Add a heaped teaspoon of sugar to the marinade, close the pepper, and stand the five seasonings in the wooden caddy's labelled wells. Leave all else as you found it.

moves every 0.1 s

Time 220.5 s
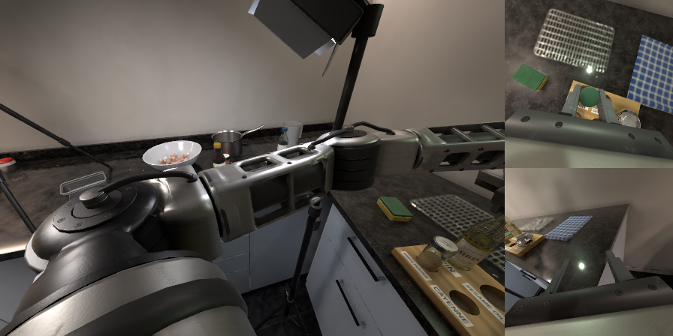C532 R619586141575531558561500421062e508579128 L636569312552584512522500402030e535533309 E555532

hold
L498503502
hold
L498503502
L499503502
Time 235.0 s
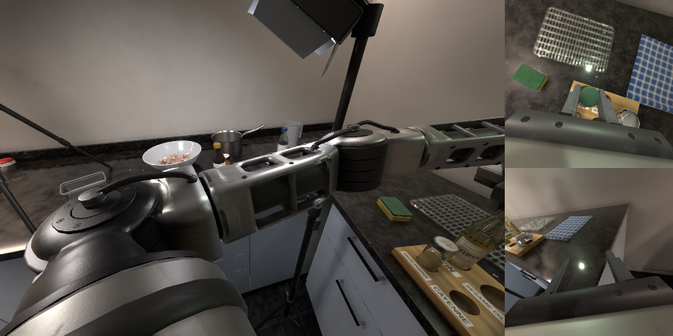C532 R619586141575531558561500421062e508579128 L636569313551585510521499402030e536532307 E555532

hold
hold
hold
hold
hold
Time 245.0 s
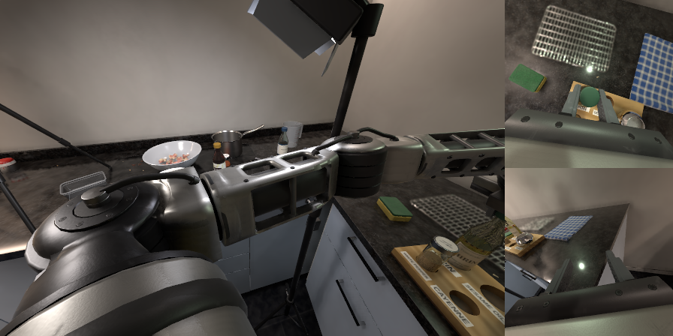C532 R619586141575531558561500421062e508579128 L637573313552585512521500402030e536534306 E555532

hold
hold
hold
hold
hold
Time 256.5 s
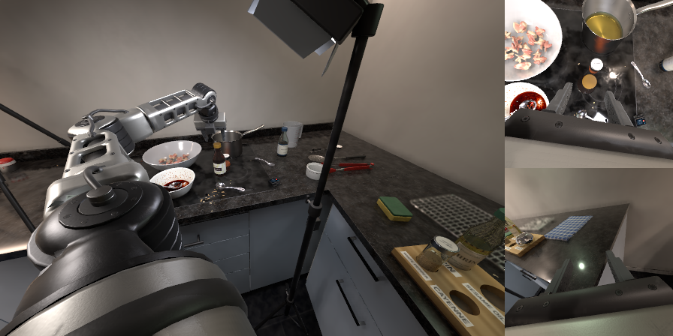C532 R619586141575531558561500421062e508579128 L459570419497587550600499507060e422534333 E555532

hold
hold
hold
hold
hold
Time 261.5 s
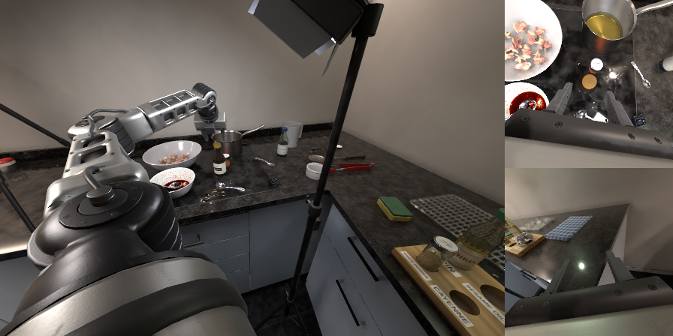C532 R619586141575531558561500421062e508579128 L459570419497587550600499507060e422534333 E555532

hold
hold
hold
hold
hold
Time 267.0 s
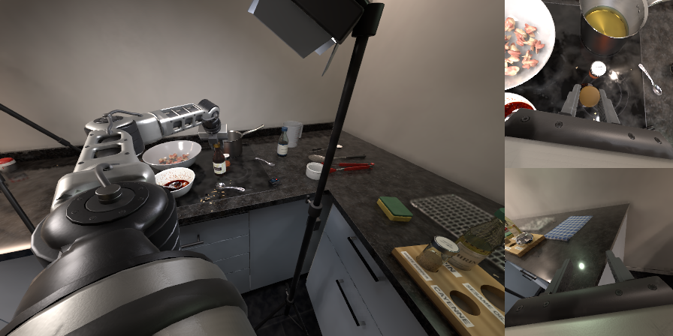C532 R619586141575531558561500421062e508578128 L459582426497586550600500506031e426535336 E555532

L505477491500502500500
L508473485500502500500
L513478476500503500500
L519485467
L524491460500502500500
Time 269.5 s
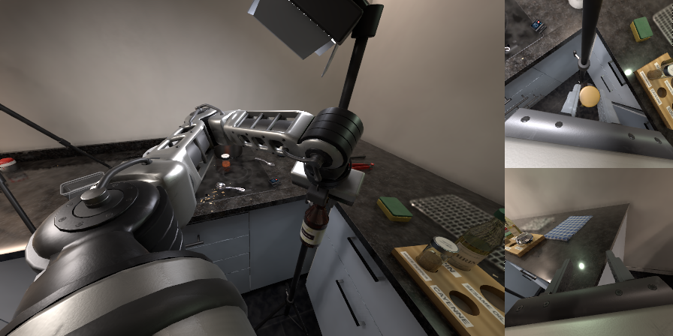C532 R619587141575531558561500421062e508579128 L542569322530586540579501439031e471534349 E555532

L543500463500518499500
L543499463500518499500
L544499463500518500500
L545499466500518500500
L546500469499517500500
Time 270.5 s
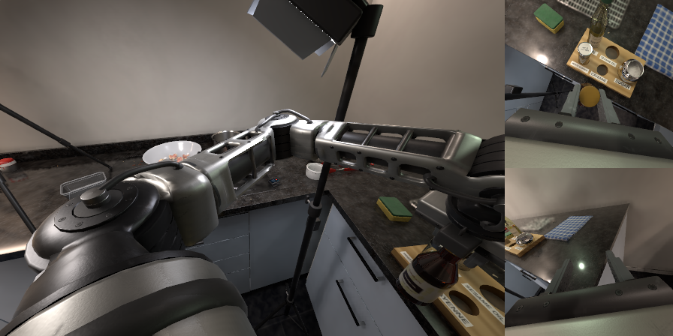C532 R619587141575531558561500421062e508579128 L588570293547587518535500406031e513534335 E555532

L535500493500507499500
L536501495500506500500
L536501497500506500500
L536500498500505499500
L535500500500505499500
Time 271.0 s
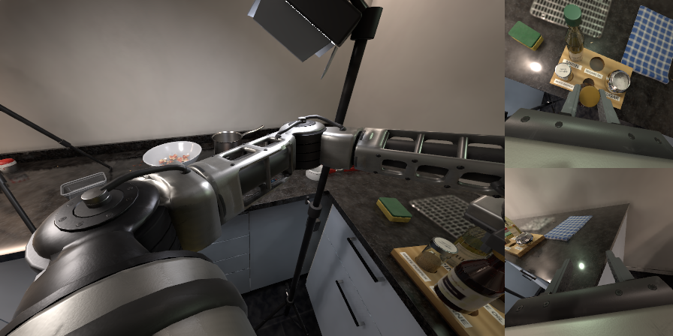C532 R621590139575531559562500421062e510582126 L609574288549586513525500403031e523537324 E555532

L536501501500504499500
L536501501500504499500
L536501502500504500500
L536500502500504500500
L536500502500503499500
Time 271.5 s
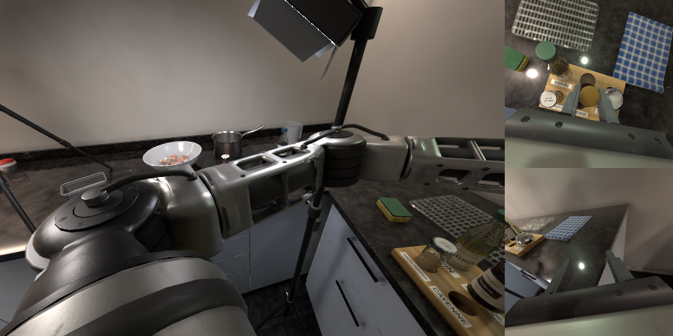C532 R621590139575531558561500421062e510582126 L628575289549587509518500402031e533537311 E555532

L535500502500503499500
L528500502500503499500
L519499501500502499500
L509498502
L503498501
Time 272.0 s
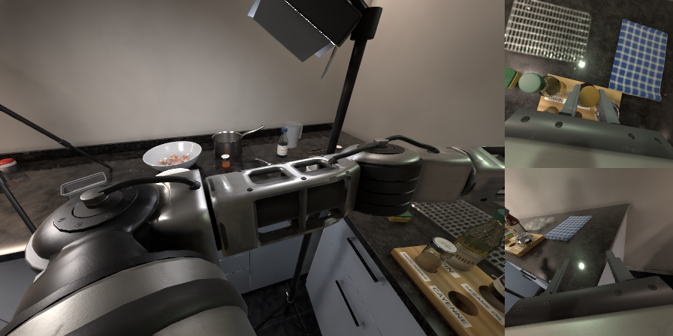C532 R621591139575531559562500421062e510582126 L639576289550586507514500401031e540536295 E555532

hold
hold
hold
hold
hold
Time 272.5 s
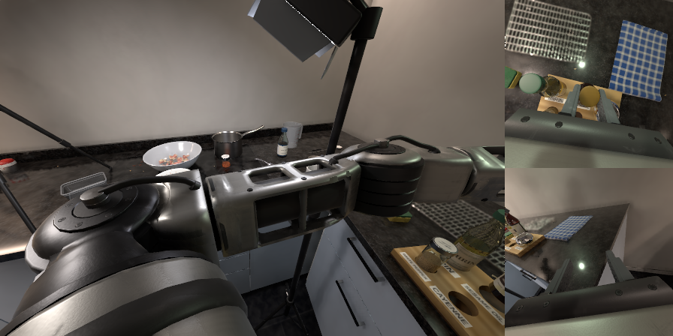C532 R621590139575531559562500421062e510582126 L639576289550586507514500401031e541536295 E555532

hold
hold
hold
hold
hold
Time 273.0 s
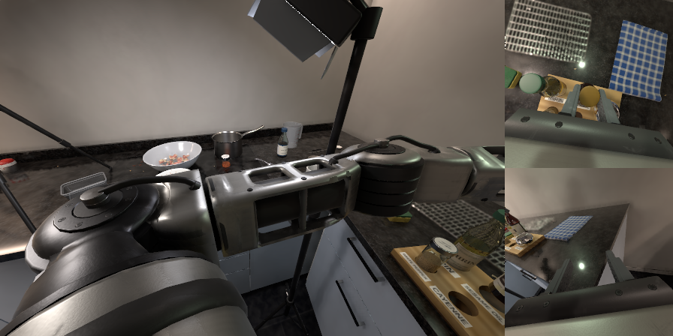C532 R621590139575531559562500421062e510582126 L639576289550586507514500401031e541536295 E555532

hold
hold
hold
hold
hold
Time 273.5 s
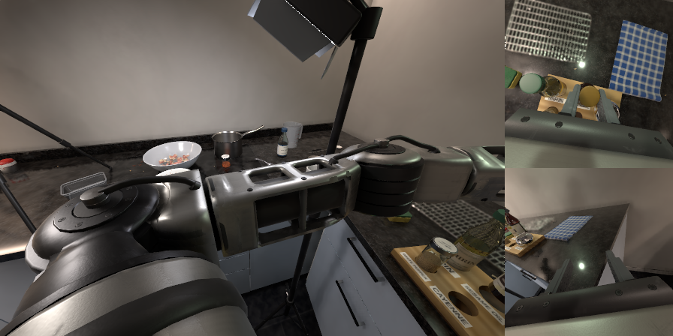C532 R621590139575531559562500421062e510582126 L639576289550586507514500401031e541536295 E555532

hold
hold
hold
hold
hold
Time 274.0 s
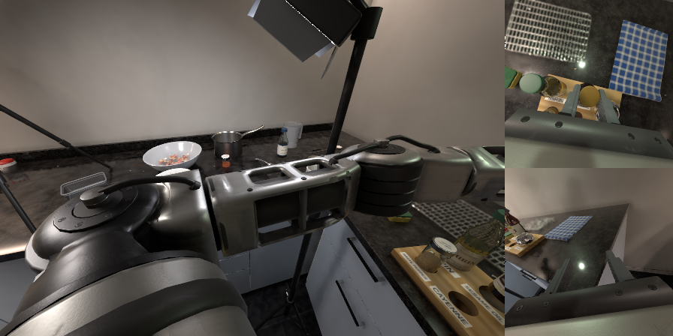C532 R621590139575531559562500421062e510582126 L639576289550586507514500401031e541536295 E555532

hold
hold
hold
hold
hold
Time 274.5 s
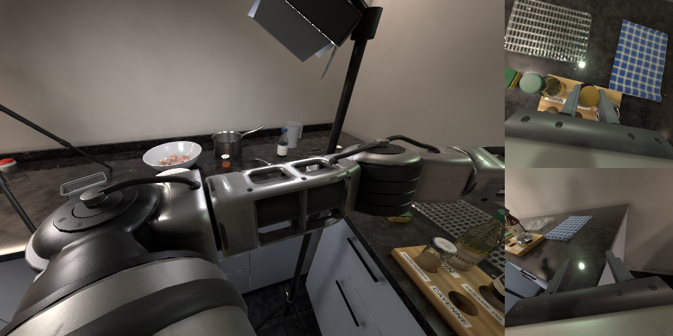C532 R621590139575531559562500421062e510582126 L639576289550586507514500401031e541536295 E555532

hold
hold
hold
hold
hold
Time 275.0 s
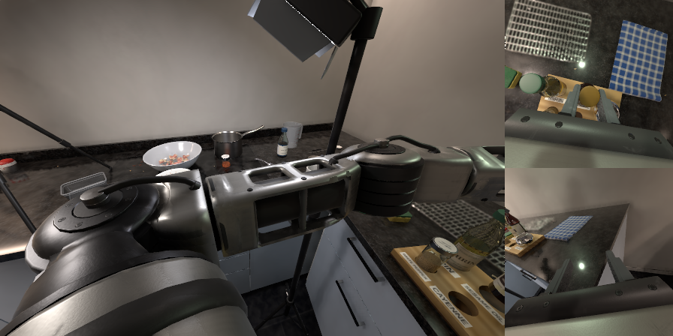C532 R621590139575531559562500421062e510582126 L639576289550586507514500401031e541536295 E555532

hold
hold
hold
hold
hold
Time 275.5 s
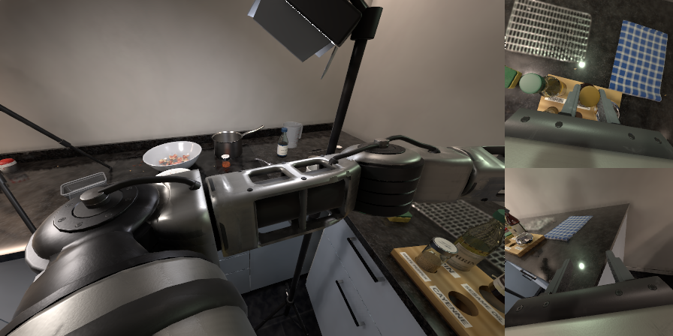C532 R621590139575531559562500421062e510582126 L639576289550586507514500401031e541536295 E555532

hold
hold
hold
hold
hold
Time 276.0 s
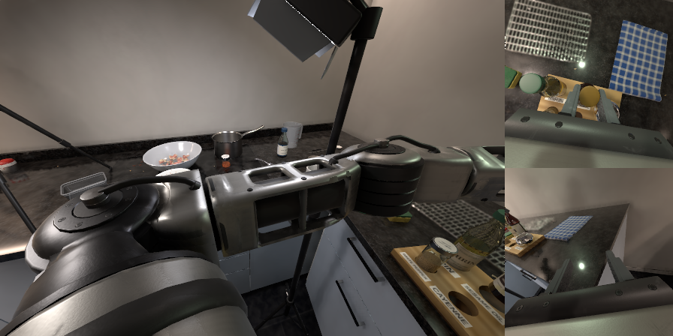C532 R621590139575531559562500421062e510582126 L639576289550586507514500401031e541536295 E555532

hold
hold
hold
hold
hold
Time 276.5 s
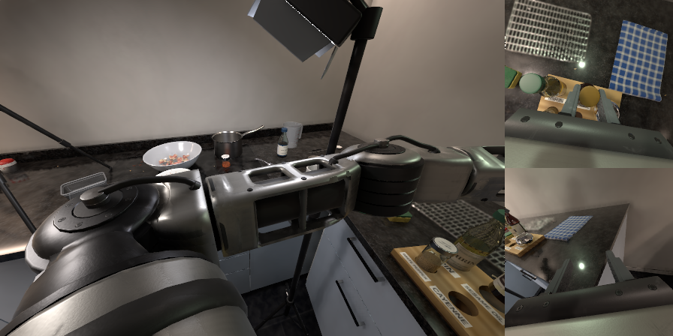C532 R621590139575531559562500421062e510582126 L639576289550586507514500401031e541536295 E555532

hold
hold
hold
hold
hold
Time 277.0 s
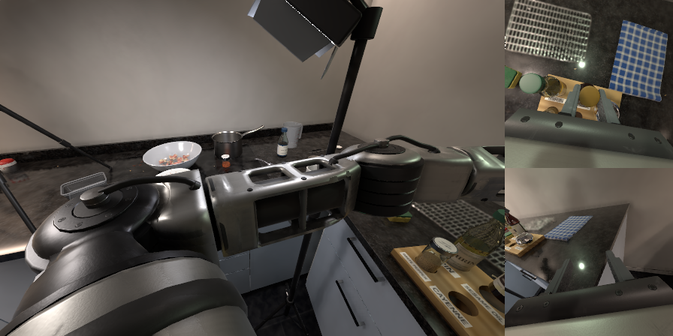C532 R621590139575531559562500421062e510582126 L639576289550586507514500401031e541536295 E555532

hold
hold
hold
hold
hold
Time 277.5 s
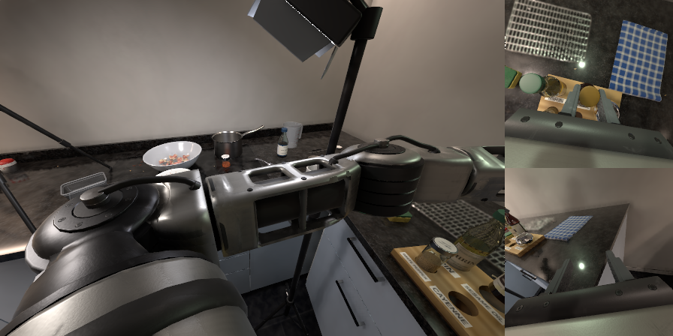C532 R621590139575531559562500421062e510582126 L639576289550586507514500401031e541536295 E555532

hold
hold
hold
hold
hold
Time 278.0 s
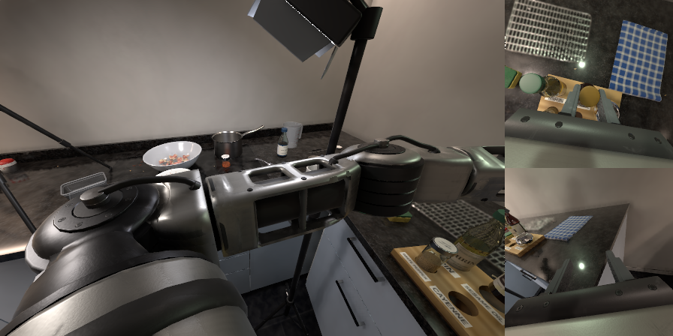C532 R621590139575531559562500421062e510582126 L639576289550586507514500401031e541536295 E555532

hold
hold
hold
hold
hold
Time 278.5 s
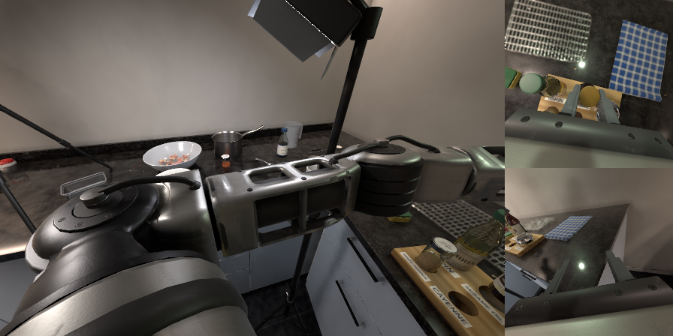C532 R621590139575531559562500421062e510582126 L639576289550586507514500401031e541536295 E555532

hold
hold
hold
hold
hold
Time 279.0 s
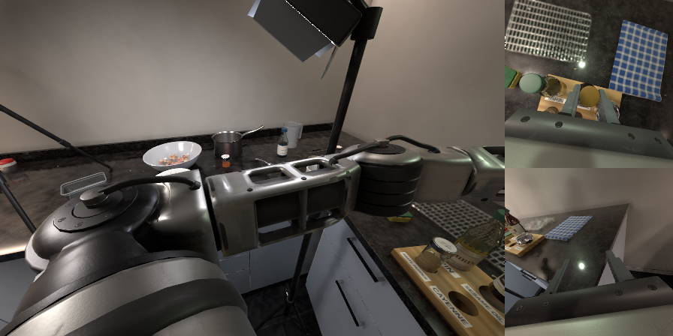C532 R621590139575531559562500421062e510582126 L639576289550586507514500401031e541536295 E555532

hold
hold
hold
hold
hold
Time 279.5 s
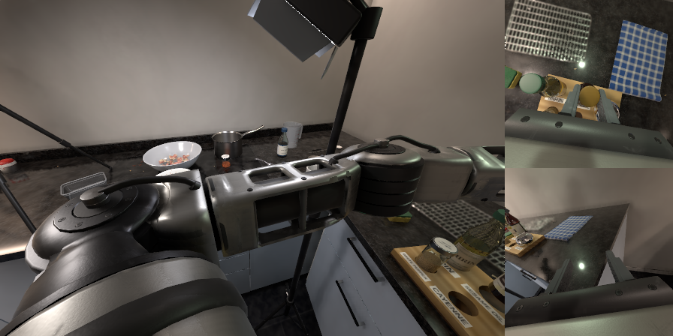C532 R621590139575531559562500421062e510582126 L639576289550586507514500401031e541536295 E555532

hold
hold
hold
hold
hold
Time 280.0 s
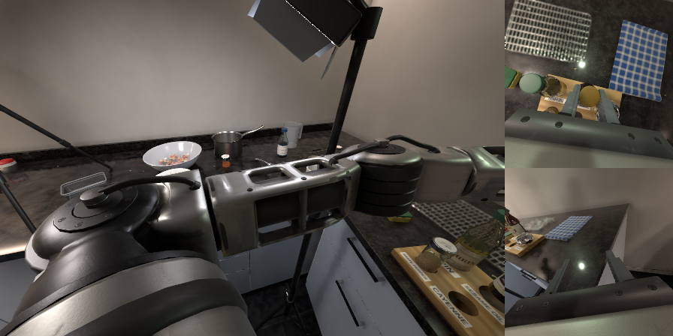C532 R621590139575531559562500421062e510582126 L639576289550586507514500401031e541536295 E555532

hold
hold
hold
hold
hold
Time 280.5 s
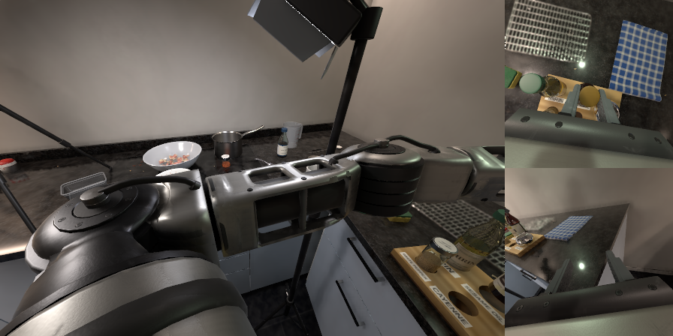C532 R621590139575531559562500421062e510582126 L639576289550586507514500401031e541536295 E555532

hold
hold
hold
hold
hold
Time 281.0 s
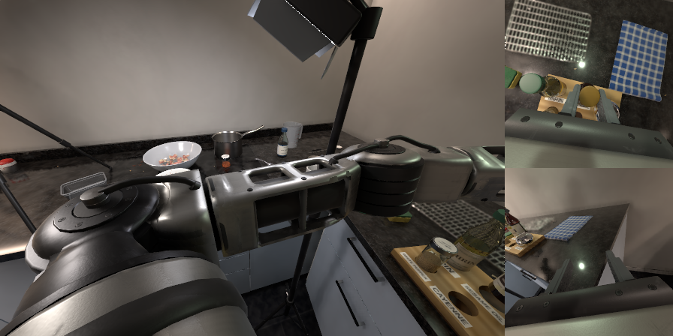C532 R621590139575531559562500421062e510582126 L639576289550586507514500401031e541536295 E555532

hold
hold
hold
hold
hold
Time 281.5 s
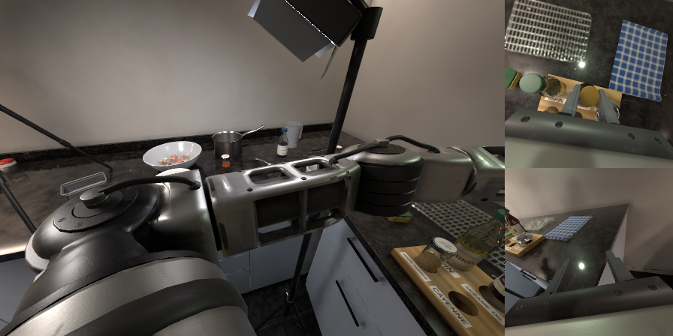C532 R621590139575531559562500421062e510582126 L639576289550586507514500401031e541536295 E555532

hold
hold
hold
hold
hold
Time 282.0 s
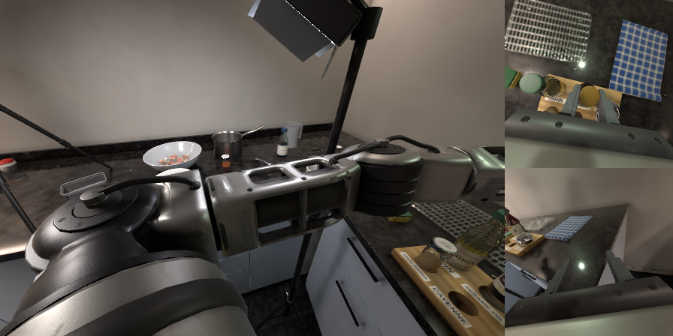C532 R621590139575531559562500421062e510582126 L639576289550586507514500401031e541536295 E555532

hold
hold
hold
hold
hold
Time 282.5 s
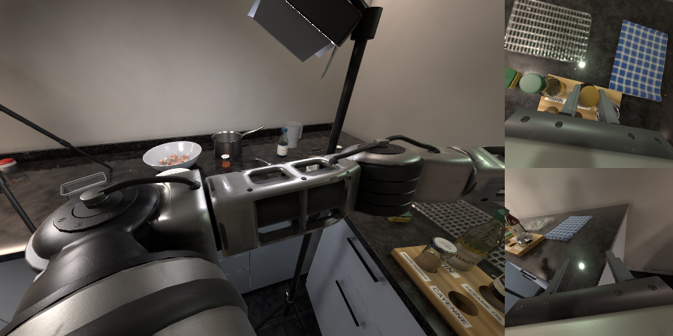C532 R621590139575531559562500421062e510582126 L639576289550586507514500401031e541536295 E555532

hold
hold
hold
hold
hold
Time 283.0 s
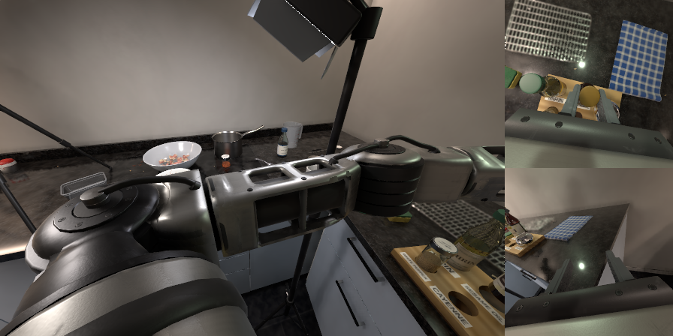C532 R621590139575531559562500421062e510582126 L639576289550586507514500401031e541536295 E555532

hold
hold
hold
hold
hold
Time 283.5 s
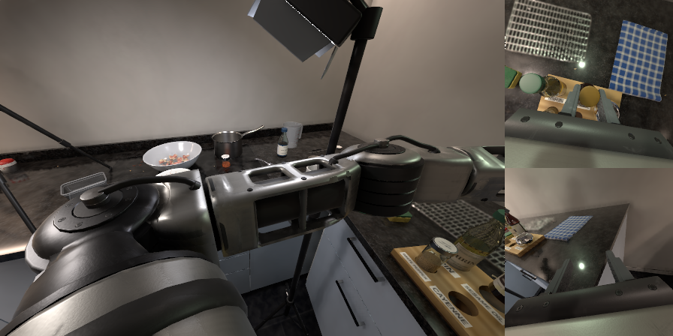C532 R621590139575531559562500421062e510582126 L639576289550586507514500401031e541536295 E555532

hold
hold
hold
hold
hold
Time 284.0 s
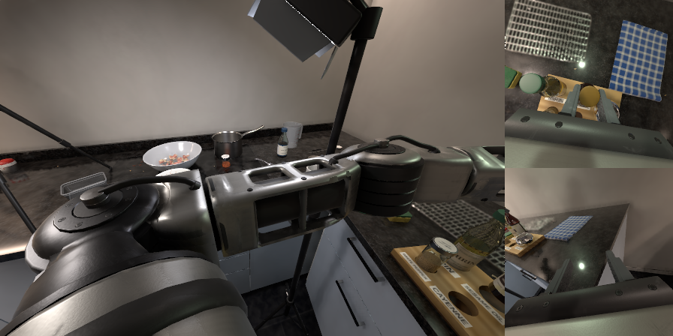C532 R621590139575531559562500421062e510582126 L639576289550586507514500401031e541536295 E555532

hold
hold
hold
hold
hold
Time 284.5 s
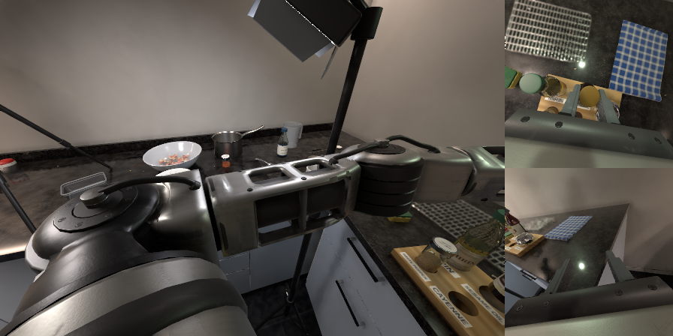C532 R621590139575531559562500421062e510582126 L639576289550586507514500401031e541536295 E555532

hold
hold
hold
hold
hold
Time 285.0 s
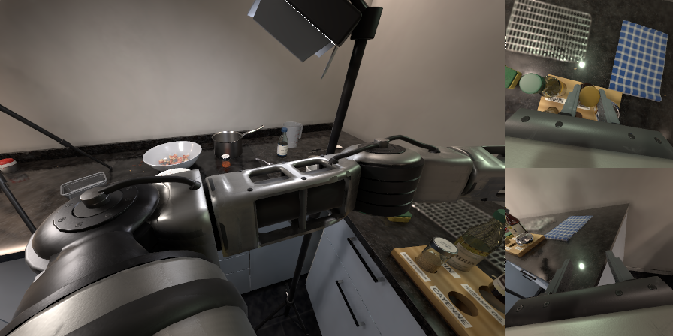C532 R621590139575531559562500421062e510582126 L639576289550586507514500401031e541536295 E555532

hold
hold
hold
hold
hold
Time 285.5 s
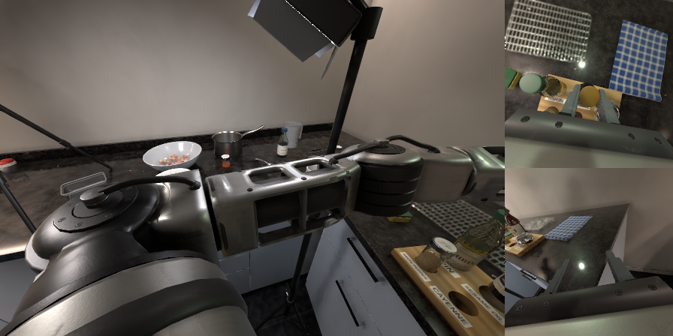C532 R621590139575531559562500421062e510582126 L639576289550586507514500401031e541536295 E555532

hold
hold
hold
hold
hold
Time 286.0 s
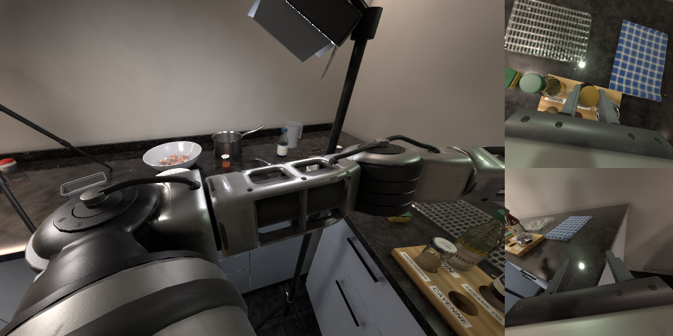C532 R621590139575531559562500421062e510582126 L639576289550586507514500401031e541536295 E555532

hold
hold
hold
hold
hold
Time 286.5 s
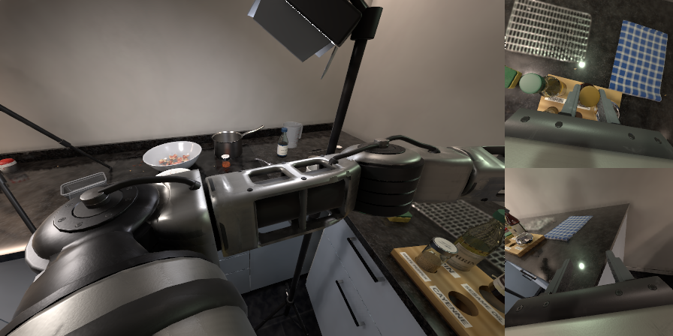C532 R621590139575531559562500421062e510582126 L639576289550586507514500401031e541536295 E555532

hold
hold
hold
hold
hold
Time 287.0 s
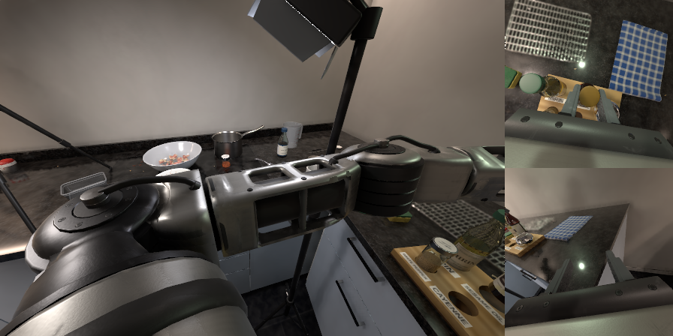C532 R621590139575531559562500421062e510582126 L639576289550586507514500401031e541536295 E555532

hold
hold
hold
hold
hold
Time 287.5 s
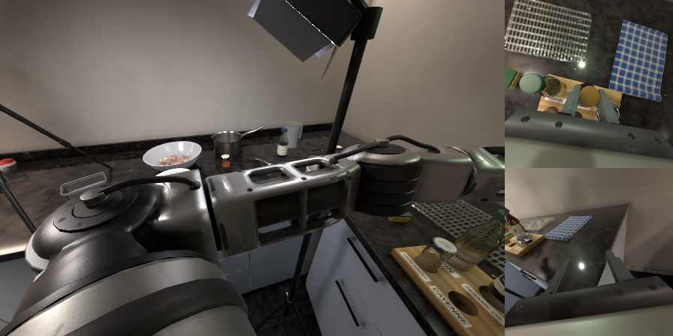C532 R621590139575531559562500421062e510582126 L639576289550586507514500401031e541536295 E555532

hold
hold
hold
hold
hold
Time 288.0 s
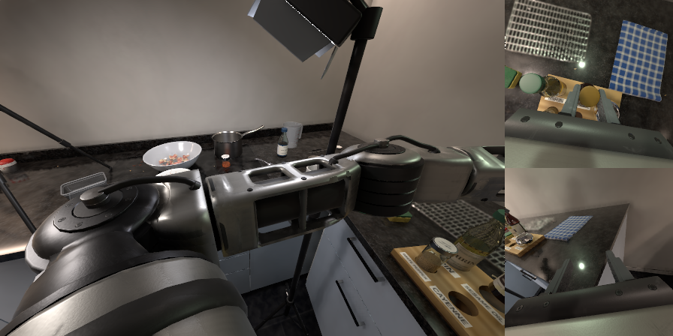C532 R621590139575531559562500421062e510582126 L639576289550586507514500401031e541536295 E555532

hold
L499503501
L499508502
L499509502
L500507501
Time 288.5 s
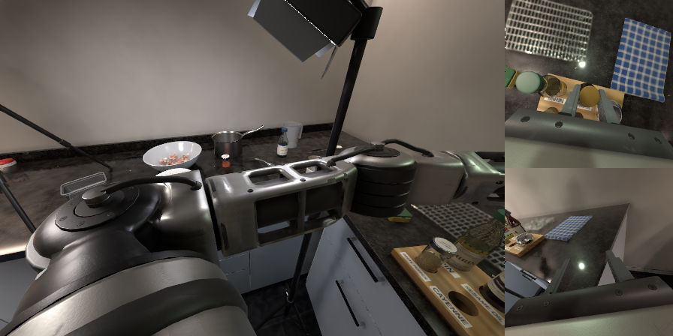C532 R621590139575531559562500421062e510582126 L639579290550586507514500401031e540538296 E555532

L500503500
hold
hold
hold
hold
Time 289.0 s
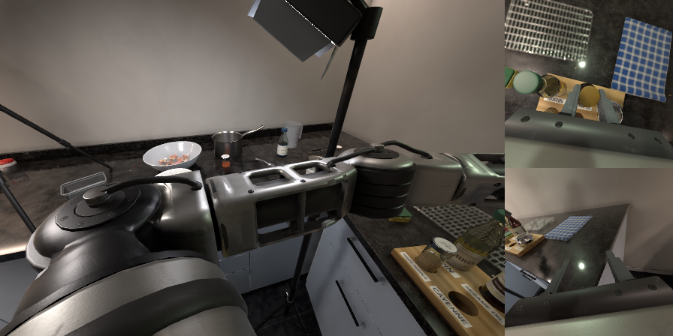C532 R621590139575531559562500421062e510582126 L639580290550586507514500401031e540538296 E555532

hold
hold
hold
hold
hold
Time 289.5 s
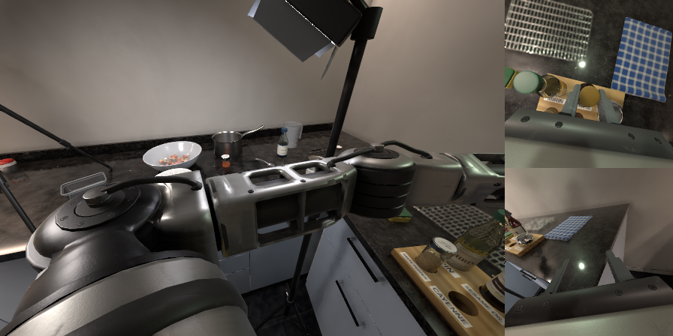C532 R621590139575531559562500421062e510582126 L639580290550586507514500401031e540538296 E555532

hold
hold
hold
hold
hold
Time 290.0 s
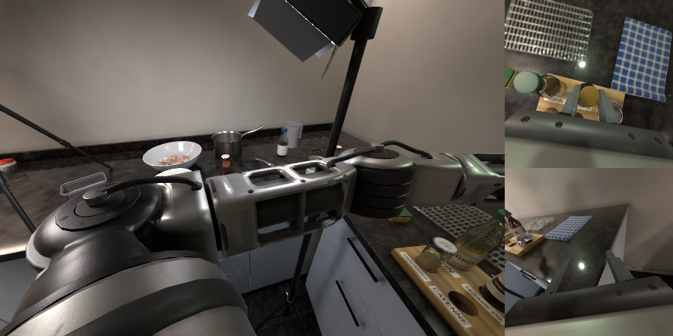C532 R621590139575531559562500421062e510582126 L639580290550586507514500401031e540538296 E555532

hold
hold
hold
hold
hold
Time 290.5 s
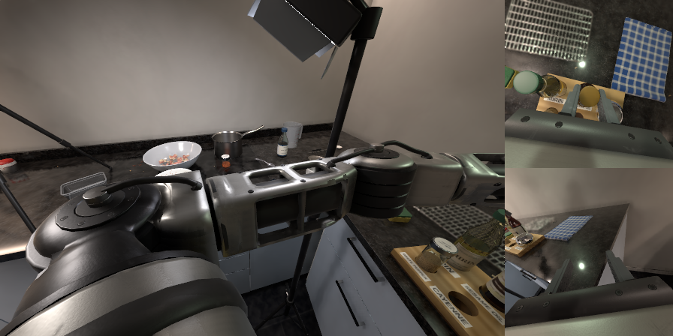C532 R621590139575531559562500421062e510582126 L639580290550586507514500401031e540538296 E555532

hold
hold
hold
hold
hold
